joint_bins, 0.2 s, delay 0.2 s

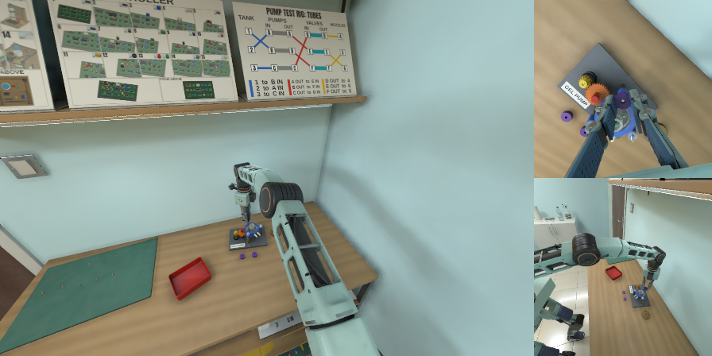R joints -11 69 16 42 -16 70 -46, 688 195 883, 0 0 -100, 93 -37 0, 23. Torso joints 377. Base. Camera 9 129 1536, 85 -5 -52, -6 -100 0

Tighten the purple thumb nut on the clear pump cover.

123 127 114 129 142 127 209 0 128 128 128 128
